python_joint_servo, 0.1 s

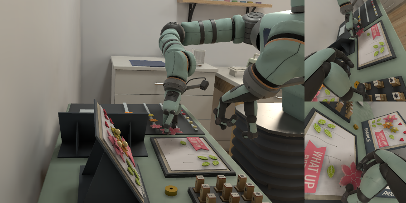R joints 90 31 -85 100 73 -55 54, 458 94 839, -1 -1 -100, 50 87 -1, 22, tips 13 15 91, 14 62 91, 5 37 57. L joints 62 114 -67 119 150 -50 -47, 398 360 935, 0 0 -100, -47 88 0, 25, tips 13 -13 91, 13 -65 92, 6 -36 63. Torso joints 196. Base. Camera 658 920 1152, -17 -95 -26, -99 16 5
right.servo_j([1.574, 0.535, -1.475, 1.747, 1.274, -0.962, 0.951])
right.gripper.move(0.022)
right.move_thumb(0.013, 0.015, 0.091)
right.move_index(0.014, 0.062, 0.091)
right.move_middle(0.005, 0.037, 0.057)
left.servo_j([1.083, 1.987, -1.171, 2.077, 2.617, -0.878, -0.822])
left.gripper.move(0.025)
left.move_thumb(0.013, -0.013, 0.091)
left.move_index(0.013, -0.065, 0.092)
left.move_middle(0.006, -0.036, 0.063)
torso.move(0.196)
base.move(0.000, 0.000, 0.000)

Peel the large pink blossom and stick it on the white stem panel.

right.servo_j([1.623, 0.386, -1.480, 1.617, 1.283, -0.971, 0.984])
right.gripper.move(0.007)
right.move_thumb(0.014, 0.020, 0.090)
right.move_index(0.015, 0.058, 0.090)
right.move_middle(0.005, 0.037, 0.055)
left.servo_j([1.087, 1.993, -1.169, 2.080, 2.623, -0.882, -0.822])
left.gripper.move(0.026)
torso.move(0.195)
